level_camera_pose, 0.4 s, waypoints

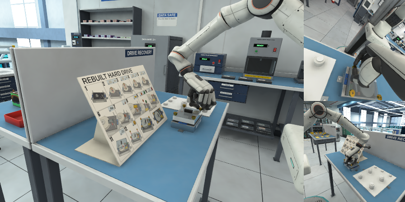R 258 316 855, 3 100 -1, 77 -3 -64, 0, tips 20 51 154, 26 83 156, 9 62 98, -14 57 88, -30 57 79. Base. Camera 369, 1 31 95, 100 -4 0
R564579464503600499577497436000t500500500i500500500m500500500r500500500l500500500 B500500500

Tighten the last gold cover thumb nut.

R564579464501600497541497409000t509528484i506472483m500500494r499501494l500502495
